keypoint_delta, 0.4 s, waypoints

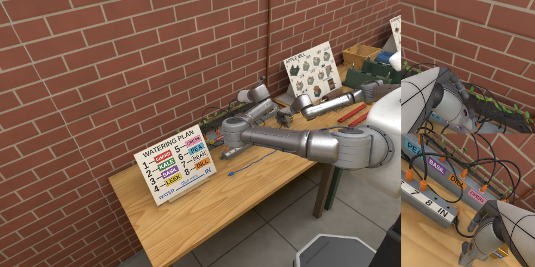R 392 958 1278, 0 100 0, -55 0 83, 12, tips 17 31 121, 18 71 122, 6 46 79, -11 44 71. L 185 746 1283, 33 69 65, 91 -6 -41, 11, tips 17 -31 122, 18 -71 124, 7 -47 80, -11 -44 71. Base. Camera 1003, -7 60 80, 99 12 0

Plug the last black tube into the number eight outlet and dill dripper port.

R489524514503500497498500504t499500501i500500501m500501501r500499500 L499501501498498501506498498t500500500i500500500m500500499r500500501 B500501500
